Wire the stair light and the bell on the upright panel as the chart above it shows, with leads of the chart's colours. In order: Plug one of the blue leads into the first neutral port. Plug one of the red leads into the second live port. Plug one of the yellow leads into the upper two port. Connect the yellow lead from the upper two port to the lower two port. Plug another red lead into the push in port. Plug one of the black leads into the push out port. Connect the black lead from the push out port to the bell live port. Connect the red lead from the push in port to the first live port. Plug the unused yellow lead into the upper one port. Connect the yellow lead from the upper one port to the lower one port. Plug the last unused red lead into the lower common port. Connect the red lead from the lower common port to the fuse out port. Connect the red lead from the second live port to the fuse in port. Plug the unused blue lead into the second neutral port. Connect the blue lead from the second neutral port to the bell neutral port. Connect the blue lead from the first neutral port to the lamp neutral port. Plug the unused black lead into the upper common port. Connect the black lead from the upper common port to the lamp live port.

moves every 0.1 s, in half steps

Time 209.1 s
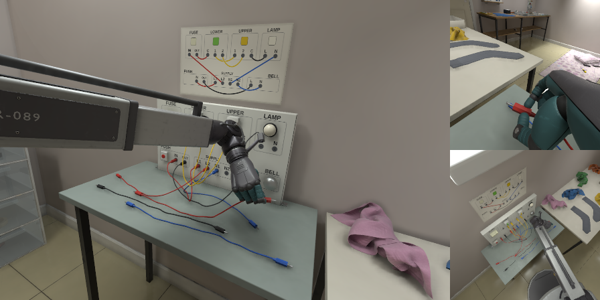C517 R529570374554584492494495400000t518536604i519559604m507532572r492529565l483531558e483528388

R431434534478476488500t501506497i502492495m500500498
R426442538476474488500
R422452541476474490500
R421460545476474490500i501492495
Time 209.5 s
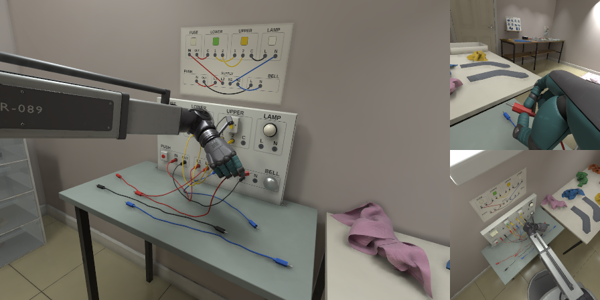C517 R512556382563577490512477403000t518536604i520558603m507532570r492529565l483531557e460524393

R423466549476474488500
R424472553476474488500
R424478555476474490500
R423484557476474490500
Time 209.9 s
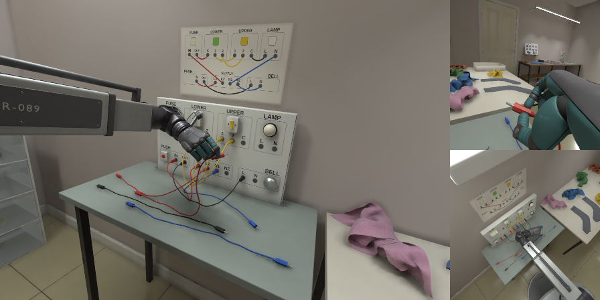C517 R495549393571570490528459413000t518536604i519558603m507532570r492529565l483531557e439525399

R426488561476474490500
R429492564476474490500
R432494567476474490500
R435498571476474490500
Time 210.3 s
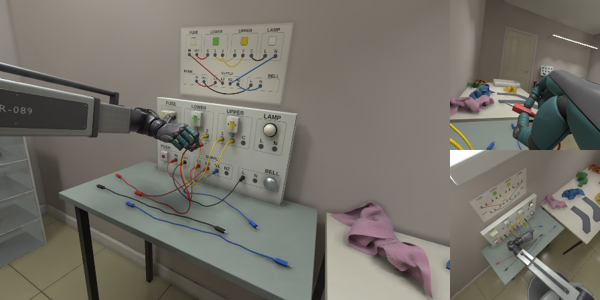C517 R479547407578562492539441429000t518536604i519558603m507532570r492529565l483531557e420530405

R438500574478474490500
R441504577478472490500
R448506579476472490500
R454508586476472490500
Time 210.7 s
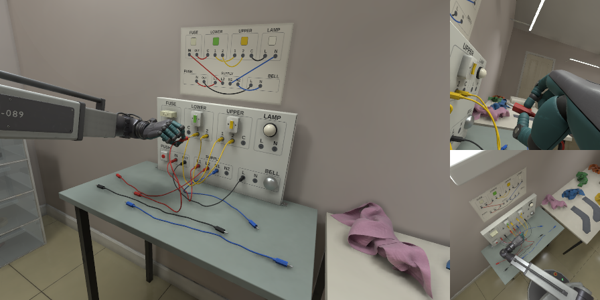C517 R465547424584554498546427449000t518536604i519558603m507532570r492529565l483531557e406536412

R461510588478474490500
R473512589478474490500
R486510589479474491500
R496508582481478493500
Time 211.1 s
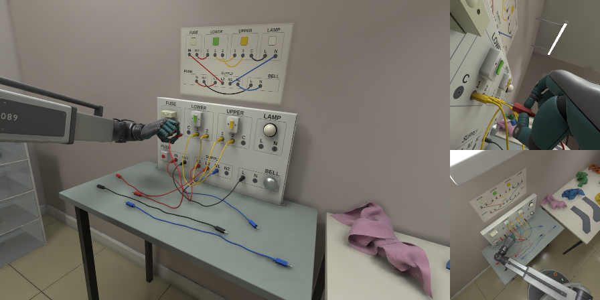C517 R458548444588548505547416472000t518536604i519558603m507532570r492529565l483531557e399543421

R507506567486484494500
R514504548493490498500
R515504531
R511502516500498500500t501505497i501493496
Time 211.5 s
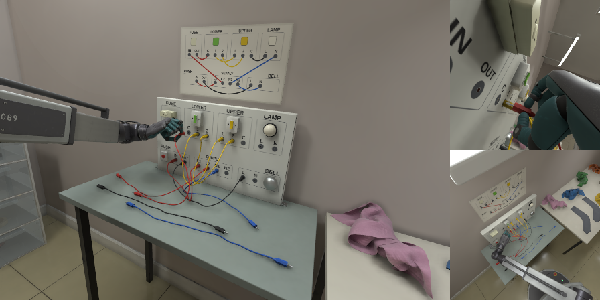C517 R459549456588546509547414481000t518536604i519558603m507532570r492529565l483531557e400545429

Rt500502498i500495497
Rt500501499i500496498m500500501
Rm500500502r499501499l501500502
Rm500500503r499501500
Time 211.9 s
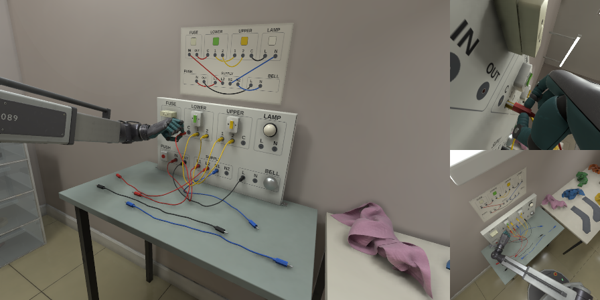C517 R460549456589545509546413481000t518536604i519559603m507532571r492529565l483531557e400545429

R505500503499502502500l500500503
R508500506497504503500
R509500510
R509500510498502501500
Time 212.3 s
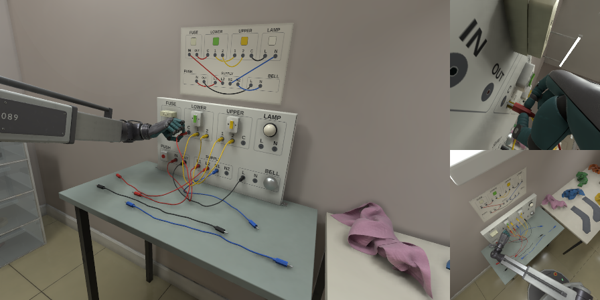C517 R461549458588547507547414482000t518535605i519559603m507532573r492530566l482531559e401545431

R507500509
R505500505
R503500503
hold
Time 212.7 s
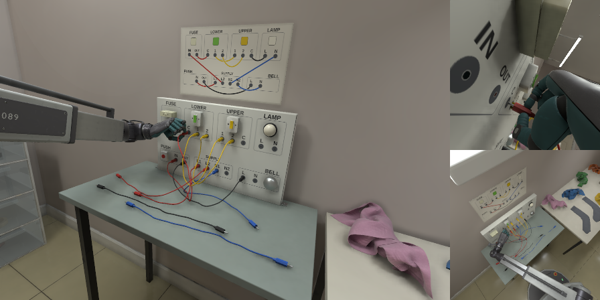C517 R461549459588547506547414482000t518535604i519559603m507532573r492530566l482531559e402545433

hold
hold
hold
hold
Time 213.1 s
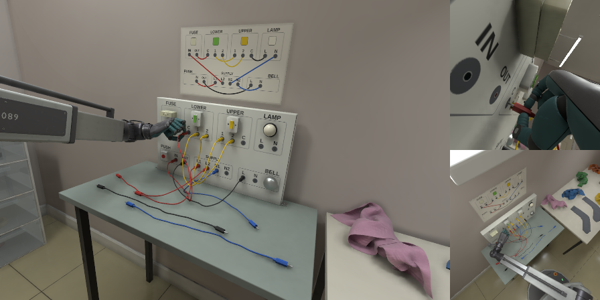C517 R461549459588547506547414482000t518535604i519559603m507532573r492530566l482531559e402545433

hold
R504498501
R505498503t500504498i501493496m500501501r500500499
R506498507t500506497i502492495m500501500r500500498l501500500
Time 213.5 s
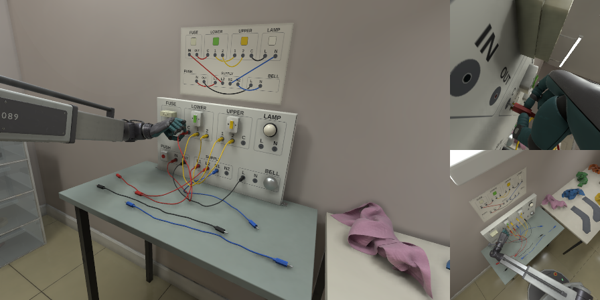C517 R461549459588547506547414482000t518536604i519558603m507532573r492530566l482531559e402545433

R507500510t501507496i502491494m500500498
R507500509t501509495i502490493r500499497l501500499
Rt502511494i502489493m500500498
Rt503513493i503488492
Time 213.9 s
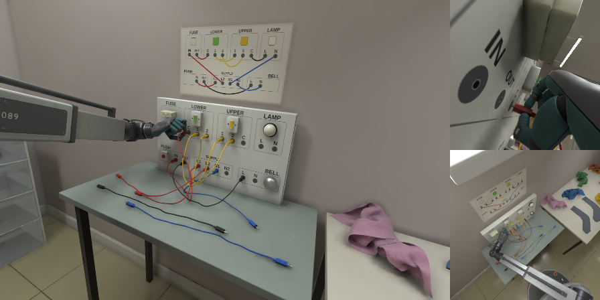C517 R462549460588547506547414482000t517536604i519557602m507533571r492529565l483531557e402545434

R505502503t503514491i503486491m500500499l501500500
Rt502512493i502489493
Rt501504498i501496498r500500499l501500500
Rt500499500i499500500r500500501l500500501
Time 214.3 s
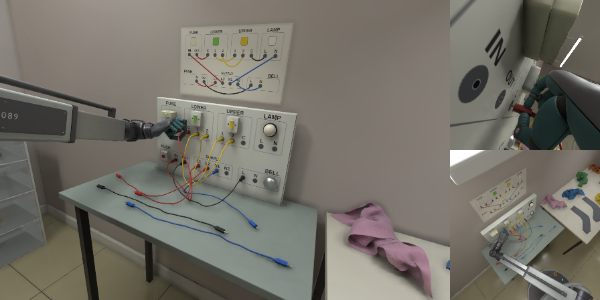C517 R462549460588547506547414482000t517536604i521557602m507533570r492529564l483531557e402545434

Ri499501500m500500501r500500501
R504502501t500498500
R503502495i500501500r500500499
R502502491t500498500r500500499
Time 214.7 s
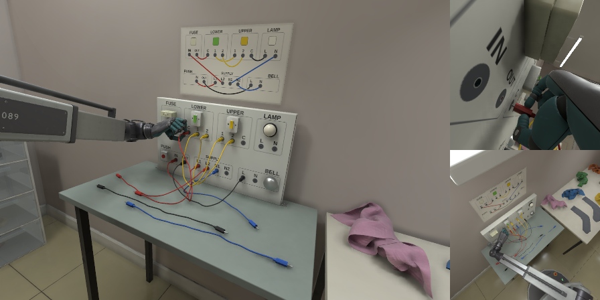C517 R462549460588547506547414482000t517534605i519559603m507533571r492529565l482531557e402545434

R500502485t500499499i499501500
R498502480t501503498i500500501m499504515r499503513l500502513
R497502482t501507497i500497499m499503513r499502510l500501511
R499502488t501508497i501495499m500501505r499501503l501501504
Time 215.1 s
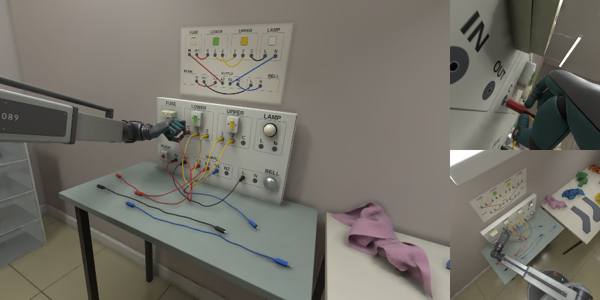C517 R461549457588547506547414482000t518536603i519559603m506535582r492530574l482531566e402545431

Rt501507497i501494497m500499496r500499496l502500496
Rt500506498i501495498m500498496l502500496
Rt500503499i500497499m500499496r500499496l501500496
Rt500503499m500499496r500499496l501500496
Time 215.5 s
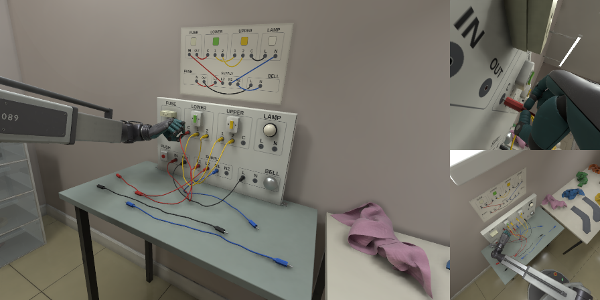C517 R461550456588547506547414482000t518540602i519556602m507533578r492529571l483531562e402545430

Rt501504498i501496498m500499497l501500497
R505500503t500502499i500498499m500499499r500500499l501500500
R507500509t500497502i500502501m500501503r500501503l500501504
R504500505t500493503i499506502m500500507r500502506l499500505
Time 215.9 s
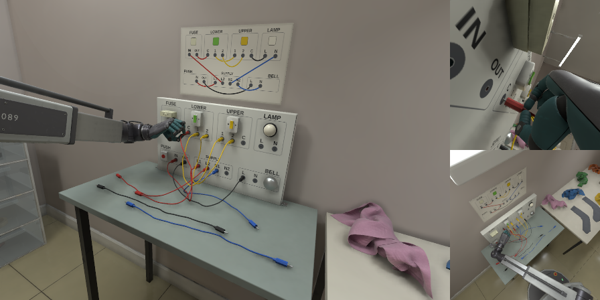C517 R461550457588547506547414482000t517540603i519557603m507533576r492529569l484531560e402545431

R501500496t500493502i499506502m500503510r500501504l499501510
R500500492t501493501i499506502r500501503
Rt500497500i499502501r499501503l500500505
Ri500501500r499501503l500501502
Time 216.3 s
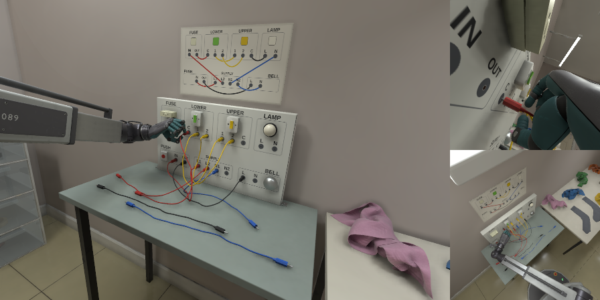C517 R461549456588547506547414482003t517532604i518563605m507535586r492531576l482531569e401545430

Rm499501501l500501502
Rt500501499
Rr500500501
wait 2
R504500499
hold
R503500497i500499500
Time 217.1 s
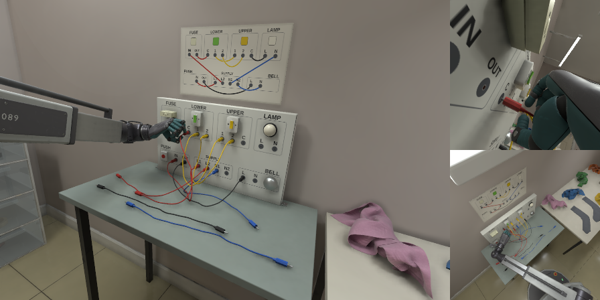C517 R461549456588547506547414482003t517533604i518564605m506536587r491532578l482532570e402545430

R504500499t500504500i500496499
R504500501i500495499
Rt500504500
Ri501495499
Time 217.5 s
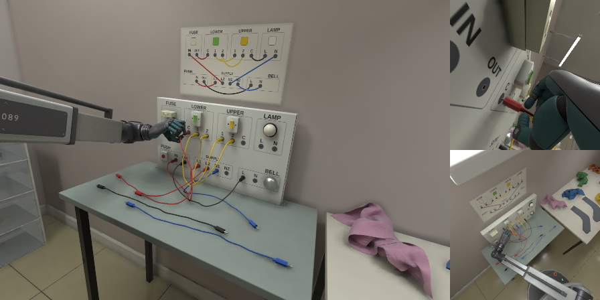C517 R461550456588547506547414482000t517536604i519559604m506536587r491532578l482532570e402545430

Rt500502500i501496499
Rt500502500i501496499
R502500501t500502500i500496499
Rt500499499i500499499
R503500503t501504498i501495497m501499498r500499497l501500499
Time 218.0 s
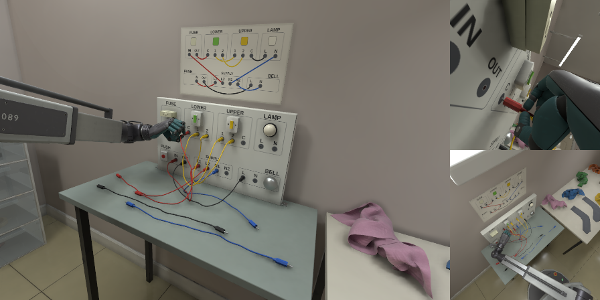C517 R461549456588547506547414482000t517538604i519556603m506536587r491532578l482532570e402545430

R504500507t502508496i502492495m501498496r500499496l502499496
R503500512t502510495i502491494r500499496
R502500514t502511494i501490493m500498496r500499496l502499496
R504502515t502512493i501489493m500498496r500499496l502499496
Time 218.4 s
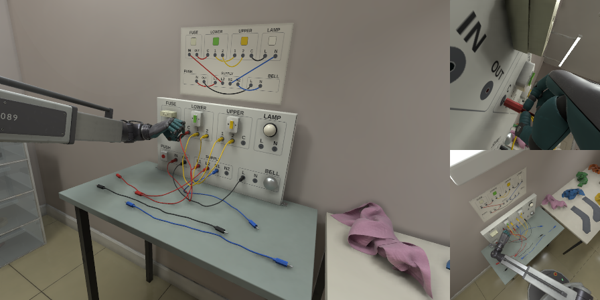C517 R461549457588547506547414482000t516539603i520554602m507534583r491530575l483531566e402545431

R508502514m500498496r500499496l501499496
R508502514m500499496r500499496l501499496
R508502512t503512493i502489493m500499496r500499496l501500497
Rm500499496r500499496l501500497
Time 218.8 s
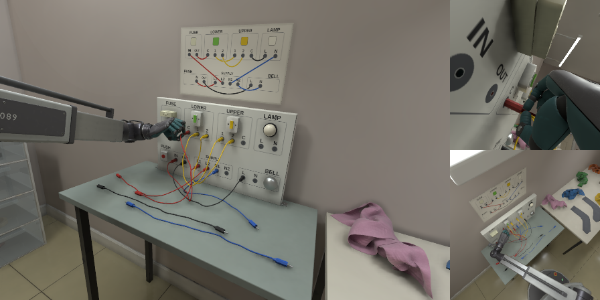C517 R461549458588546506547414482000t516540603i520554602m507532578r492529571l484530561e402545432

Rm500499496r500499496
hold
Rm500500497r500500496l500501499
Rr500500497
R504502505t503509495i502492495m500501500r500500499l500501501
R501502498t502501499i500501500m500502507r500500503l500501505
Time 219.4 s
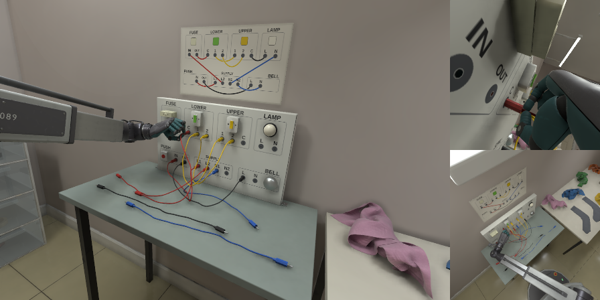C517 R461549458588546507547414482000t516540603i520554602m507532573r492528567l483531558e402545432

R498502494t501493502i498509502r499502509l499501511
R498500494t500491501i498511503m499504512l499501508
R494496493t500490501i498511502r500502506
R489494491t500495500i499505501r500501503l500501502
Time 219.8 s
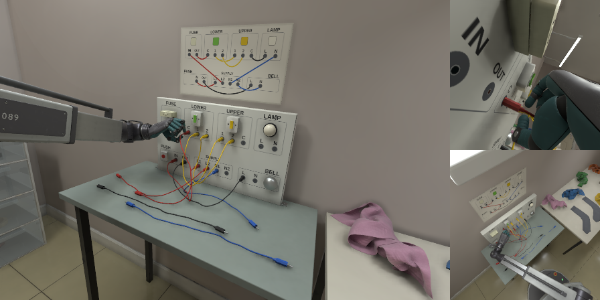C517 R460549457588547506547414482004t517532604i518564605m506535584r491530576l482532566e401545431

R482496488t501498500r500501502l500501502
R474498491t501499500m500500501l500501504
R478498488499498502500l500500503
R487496483498494507500
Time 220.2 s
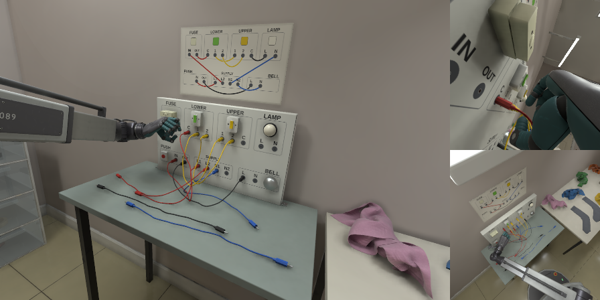C517 R455548455588547507548414483007t518529604i518566605m506536587r491531578l482533570e396544428

R493496477497486511500
R497498474496480514500l500500501
R498502471493478519500
R498506471492476523500
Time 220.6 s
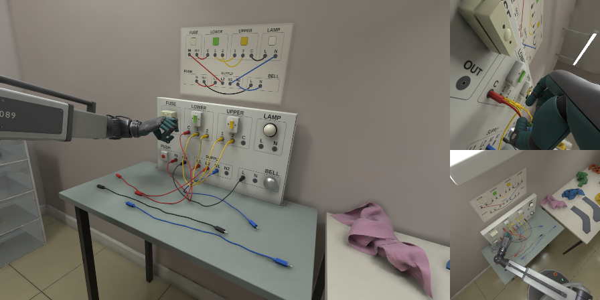C517 R453549450581556516558419493008t518529604i518566605m506536587r491531578l482532570e396538416

R499512469492472523500
R499514467492472523500
R499516467492472523500
R499516469492472523500
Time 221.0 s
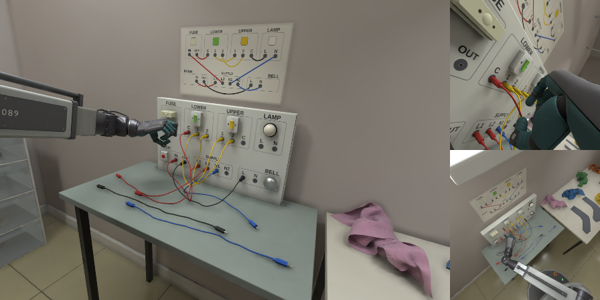C517 R452552443565571527571430511008t518529604i518566605m506536587r491531578l482532570e398532398

R501518475492472523500
R503520482492472523500
R505522496493472525500
R509522510493472525500
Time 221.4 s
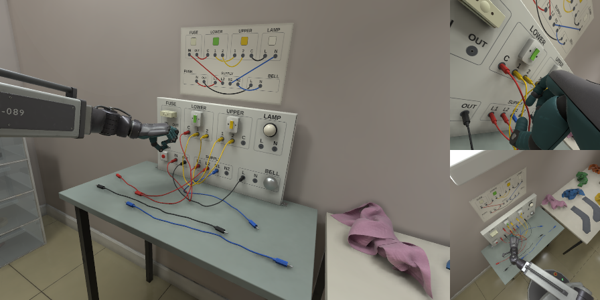C517 R451557440545582535577444531008t518529604i518566605m506536587r491531578l482532570e405527387

R515524515492474523500
R517526510492474523500
R515526502492472523500
R515524496492472523500
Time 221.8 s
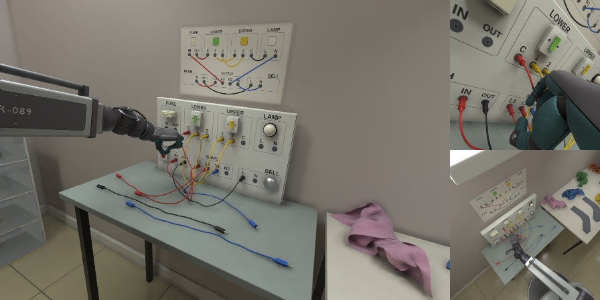C517 R453563442523590536577460550008t518529604i518566605m506536587r491531578l482532570e415525384

R513526488492472523500
R512528482492472523500
R509530474492472523500
R503532468492472523500
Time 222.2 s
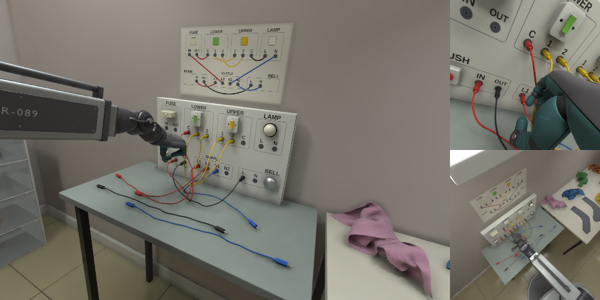C517 R454569439500594533570476568008t518529604i518566605m506536587r491531578l482532570e427525379

R496534464493472525500
R491534461493472525500
R484536459492472523500
R475540455492472523500
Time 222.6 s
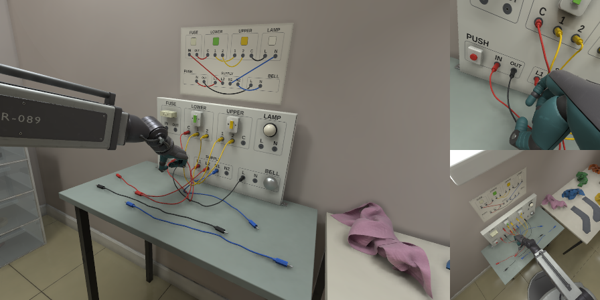C517 R451577430478594525557491582008t518529604i518566605m506536587r491531578l482532570e437529372

R468540455492472523500
R462542455492472523500
R459540460491476521500
R461538465492480517500
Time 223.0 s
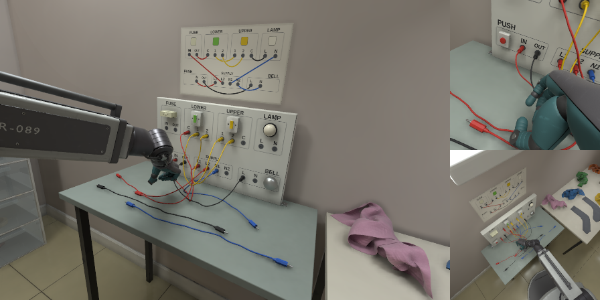C517 R443586420459590514540504591008t518529604i518566605m506536587r491531578l482532570e441535367

R469532480495486512500
R481528493498492507500
R492518500
R498508501498500501500
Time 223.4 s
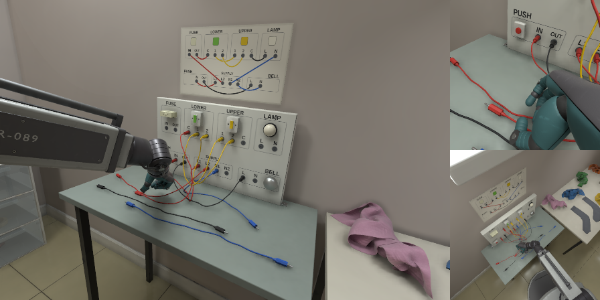C517 R437592417454588510534507594008t518529604i518566605m506536587r491531578l482532570e440539366

hold
hold
R491504507499498498500
R477510513499494496500
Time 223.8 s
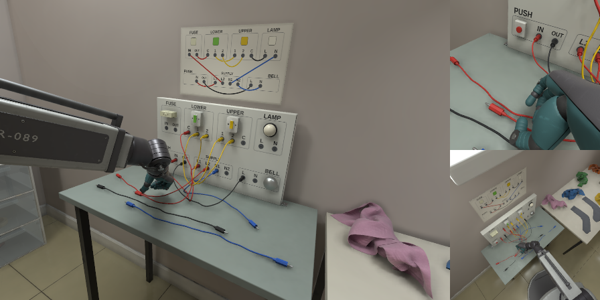C517 R437592418454588509533508594008t518529604i518566605m506536587r491531578l482532570e440540367

R465518516498492494500
R461526517498490492500
R466530518498492492500
R473534514
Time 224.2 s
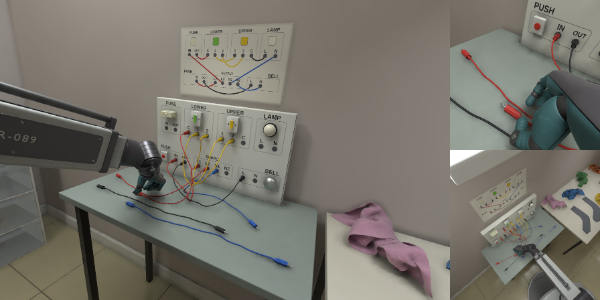C517 R429597421459591505528508596008t518529604i518566605m506536587r491531578l482532570e433543371

R481530507500498500500
R491524505
R498516501
R500512500t500502500i500499501
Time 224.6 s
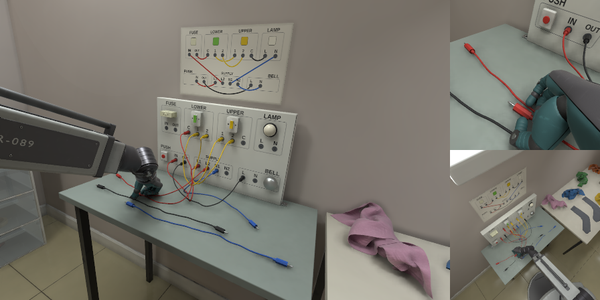C517 R426602423459591505527507596007t518529604i518565603m506536587r491531578l482532570e431547373

R501512498t500505500i500501502
R501512498498500501500
Rt500504500
Rt500503500
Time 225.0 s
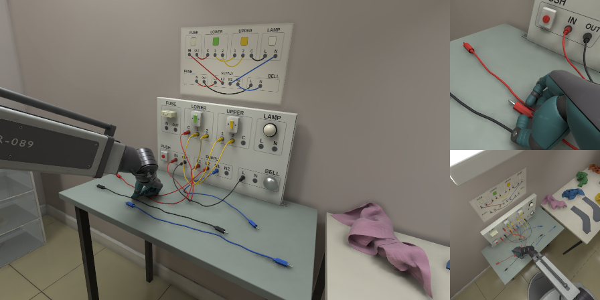C517 R426603423459591505527507596002t518533604i519564602m506536587r491531578l482532570e431547373

hold
Rt500502500
Rt499503500
hold
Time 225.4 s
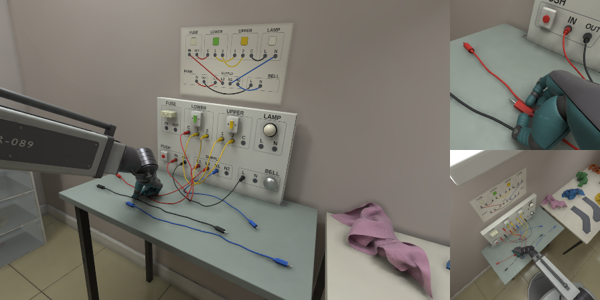C517 R426603423459591505527507596000t518536604i519564602m506536587r491531578l482532570e431547373

hold
Rt500502500
R499510496i499502503
Rt499500500
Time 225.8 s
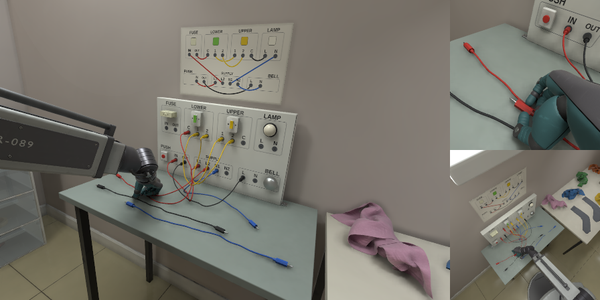C517 R426603423459591505527507596000t518538604i519564602m506536587r491531578l482532570e431547373

Rt500500498i499499501m500500499r500500498l501500499
Rt500503497i500496500m500498496r500499496l501499497
Rt500506496i500494499l502499496
Rm500498496r500499496l502499496
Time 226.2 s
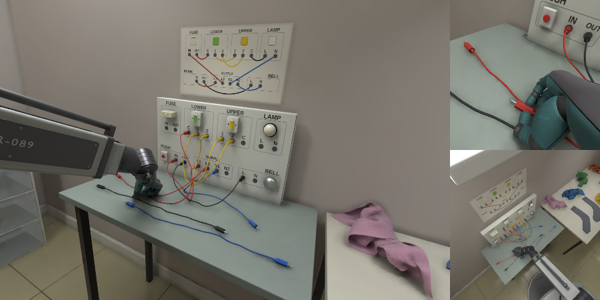C517 R426603423459591505527507596000t518538602i519562601m506534583r491531575l483531567e431547373

Ri500495500m500498496r500499496l502500496
Rm500498496r500499496l501499496
Rm500499496r500499496l501499496
Rt501506497m501499496r500499496l501499496
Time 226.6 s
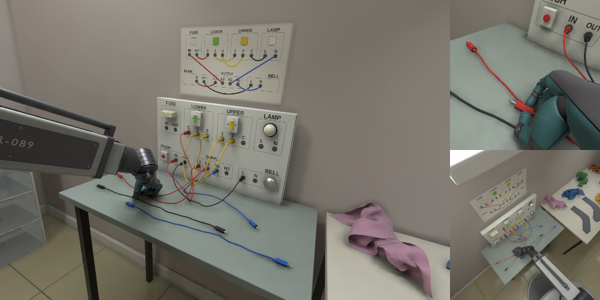C517 R426603423459591504527508596000t518538602i519561601m506533579r492530571l484530562e431547373

R499506498m501499496r500499496
R500500500500500500500m500499496r500499496l500500498
R502496499m500499496r500499496l500501498
R502490499
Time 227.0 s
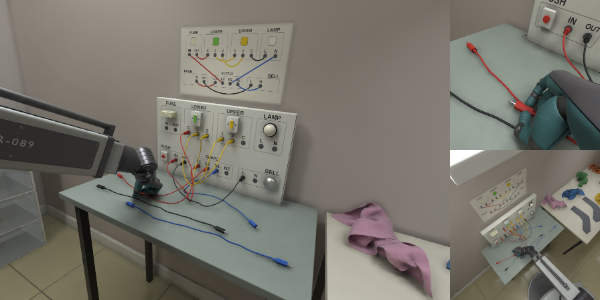C517 R426602423459591505527508596000t518539602i519562603m507532574r492528567l483530558e431547373

R502482499t501507497i501494499m500500497r500500496l500501499
R502472499t501504499i501496499l500501499
R502466499t500502500i500498500m500501498
R502462499m500501500r500501498l501500502
